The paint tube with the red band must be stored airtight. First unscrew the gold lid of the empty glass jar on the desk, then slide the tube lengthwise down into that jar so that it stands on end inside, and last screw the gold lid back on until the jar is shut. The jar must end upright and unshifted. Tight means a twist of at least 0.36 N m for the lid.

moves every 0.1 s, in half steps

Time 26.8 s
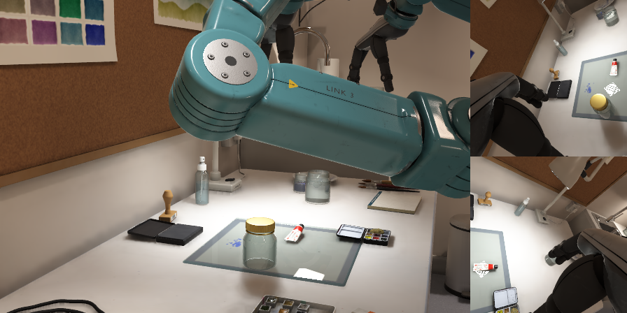C511 R567521537500600500459500591096t515488623i521606624m504606625e646496522 L511519472500600500541500409096t515512623i521394624m504394625e493514398

Lm500501500
R497508500499500504500t500501500i500499500 L500506503500506500500t500494501i500506501m500506500
R492522497494500511500t500510503i500494502m500496501 L500514508500514500500t500490501i500510501m500511500
R486538497489498520500t500502501i500498501m500497500 L500522517500522500500t500487503i500508502m500506500
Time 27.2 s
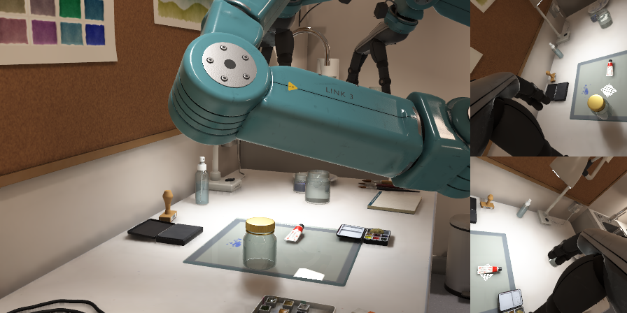C511 R565524536495600497459500591096t515492624i521603625m504605626e647498523 L511521473500600500535500406087t515504624i521403626m504402625e492515398

R482550496487498527500t500501501i500499501m500497500 L500528520500530500500t500497500i500501500m500501500
R479558496484498530500 L500534523500534500500t500498500i500501500m500501500
R476564493483498534500 L500538525500538500500t500485501i500511501m500507500
R475566494483498534500 L500538525500540500500t500501500i500500499m500503500
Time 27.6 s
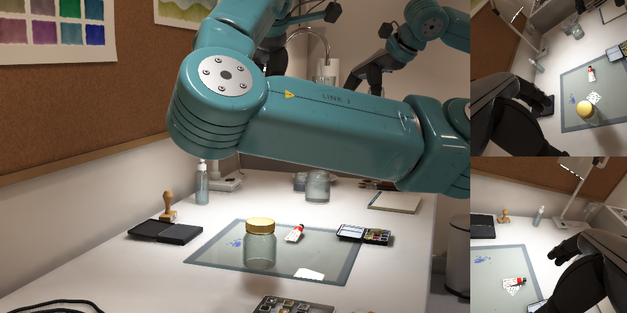C511 R560536534473595486457501590096t515492624i521602625m504603626e652509531 L511528478500600500510500400073t515495626i521409627m504406625e492519397

R475568494483498534500e530568527 L500538525500538500500t500496500i500502500m500502500
R475566494483498534500e531570523 L500538525501538499500t500508498i500496499m500498500
R475568494482498535500e527576518 L501538527501538499500m500499500
R475568494482498535500 L501538527500540500500
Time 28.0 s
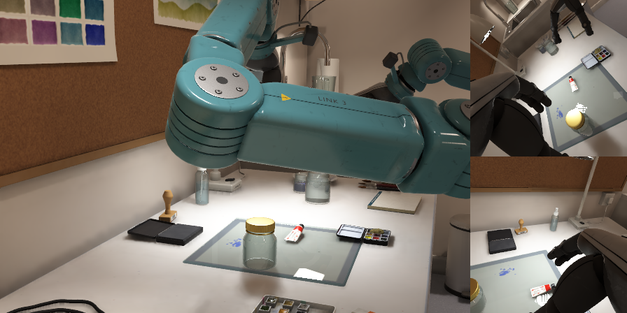C511 R553550533451583474455502590096t515492624i521602625m504603626e658524536 L511536483500600500481500402080t515501624i521406626m504405625e491522398

R476568493483498534500 L500538525500540500500t500502500i500499500
R475568491483498534500 L500538525500538500500
R473570493483498534500 L500538525500538500500
R473570493482498535500 L500538525500540500500
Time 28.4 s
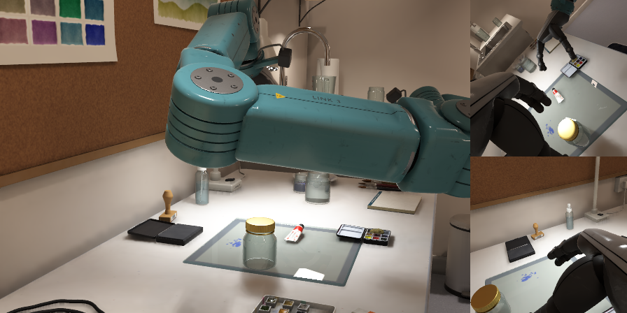C511 R547564531433564464454502589096t515492624i521602625m504603626e662543536 L511544489500600499454500411082t515502624i521405626m504405625e490523403

R475570494482498535500e511592480 L500538525500540500500
R473570493483498534500e507592473 L500538525500538500500
R473570493484498535500e500596463 L501538527500538500500e499496535
R473568493483500534500 L500538528500538500500
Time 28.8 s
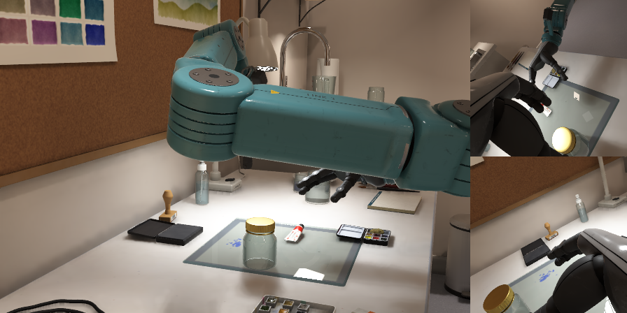C511 R541578529420541456452501588096t515492624i521602625m504603626e663563531 L511552494500600499431500428082t515502624i521405626m504405625e490523410

R475562494484500532500 L499536527503540500500
R479554493487500527500 L500544531503540500500
R483544494491500520500 L500552540500538500500
R492526497494500511500 L501562552499530501500
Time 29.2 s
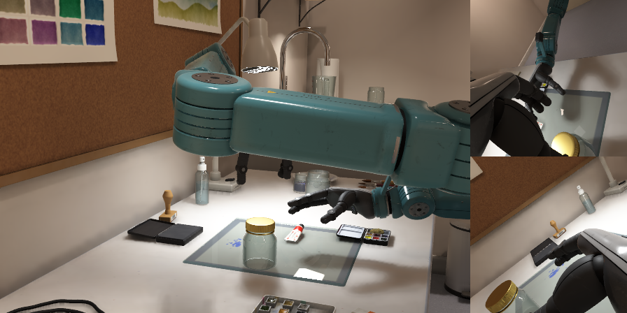C511 R536587528415523452451500587096t515492624i521602625m504603626e661578521 L511562502501600500413500450082t515502624i521405626m504405625e490524421

R497510500497500506500 L501566561500520500500
L501560555501510501500
R500500500 L500548545501504501500e511510545
L501530530
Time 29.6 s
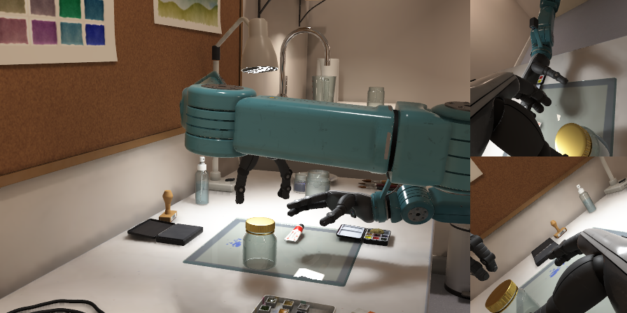C511 R536588527415521452451500587096t515492624i521602625m504603626e661579520 L511574513501600500410500456082t515502624i521405626m504405625e492528435

R500500500
L500502503
hold
Lm500501500
L500510500t500498500i500501500m500501500
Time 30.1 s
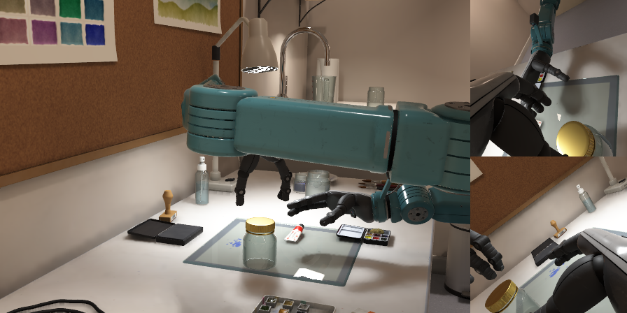C511 R536588528415521452451500587096t515492624i521602625m504603626e661579520 L511575514500600500410500456082t515502624i521405626m504405625e493528436

L497526500t500495501i500502500m500502500
L497542500t500498500m500503500
L497550500t500498500m500501500
L499546501t500493500i500505500m500502500
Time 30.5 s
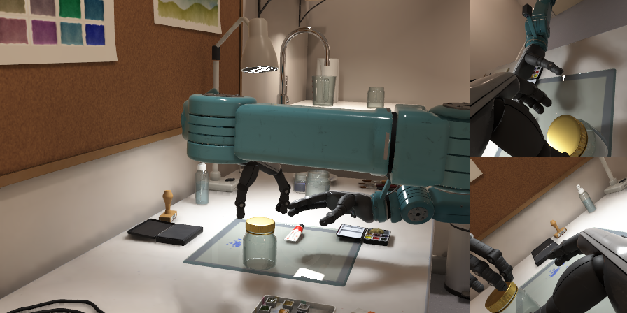C511 R536588528415521452451500587096t515492624i521602625m504603626e661579520 L511583514500600500410500456077t515499625i521406626m504407625e493531436

L499538501t500501500i500500499m500501500
L499522501t500495500i500504500m500504500
L500510500t500502500i500499500m500501500
hold
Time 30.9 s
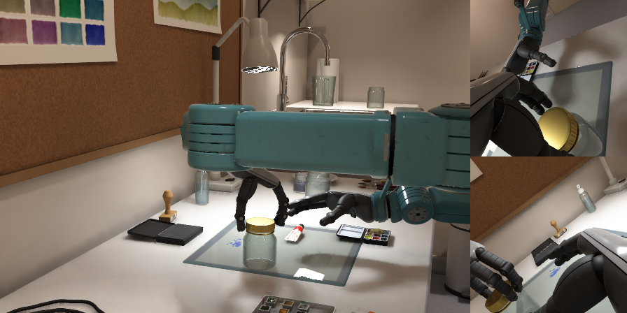C511 R536588527415521452451500587096t515492624i521602625m504603626e661579520 L511588514500600500410500456070t515495625i521410625m504410625e493534437

Li500499500
Lt500502500m500501500
R490508496 Lt500496499i500506500m500506500
R475518489 Lt500491499i500512500m500512500
R459530479 Lt500490500i500512500m500512500
